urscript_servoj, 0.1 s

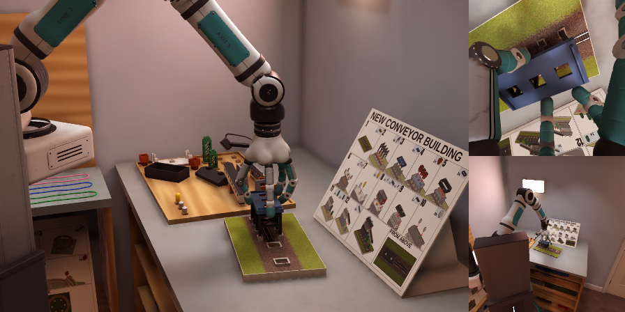R joints 54 37 104 3 39 -16, 378 -427 98, 3 1 -100, 76 -65 2, 62, tips 0 -44 147, 99 -32 139, 25 34 146, -18 25 147, -101 -33 139. Torso joints 763. Base. Camera -912 -1141 661, 81 50 -30, 52 -85 -2
servoj([0.9470, 0.6422, 1.8153, 0.0534, 0.6755, -0.2874])
rq_move(155)
set_thumb([0.000, -0.044, 0.147])
set_index([0.099, -0.032, 0.139])
set_middle([0.025, 0.034, 0.146])
set_ring([-0.018, 0.025, 0.147])
set_little([-0.101, -0.033, 0.139])
set_torso([0.763])
set_base([0.000, 0.000, 0.0000])

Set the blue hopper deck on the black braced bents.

servoj([0.9461, 0.6530, 1.8132, 0.0539, 0.6666, -0.2865])
rq_move(179)
set_thumb([0.000, -0.040, 0.145])
set_index([0.099, -0.033, 0.139])
set_middle([0.024, 0.033, 0.146])
set_ring([-0.017, 0.020, 0.145])
set_base([0.000, 0.000, -0.0003])
